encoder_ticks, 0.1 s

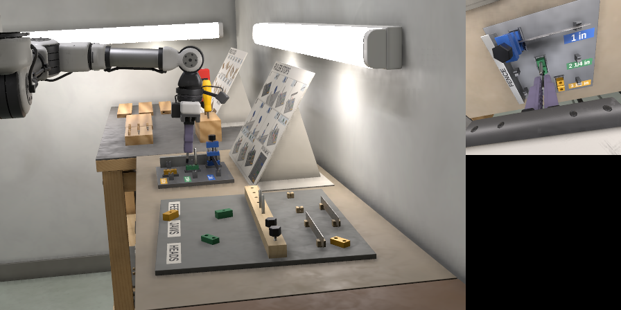R joints -91 97 94 97 83 91 -6, 612 352 75, -9 0 -100, 0 -100 0, 5. Torso joints 621. Base. Camera 511 -1314 404, 12 97 -21, 99 -14 -5
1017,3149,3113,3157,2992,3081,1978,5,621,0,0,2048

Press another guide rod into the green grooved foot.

973,3134,3097,3204,3016,3029,1972,0,621,0,0,2048
